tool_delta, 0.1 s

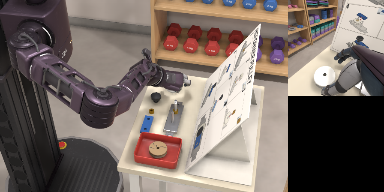R 74 1017 1172, 3 82 57, 100 0 -5, 68, tips 12 -1 104, 20 80 105, 5 80 105, -8 34 56, -18 33 50. Base. Camera 1063, -2 68 74, 100 3 0

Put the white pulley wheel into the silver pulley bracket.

R499499501500500500500t500500500i500501500m500500500r500500499l500500500 B500500500
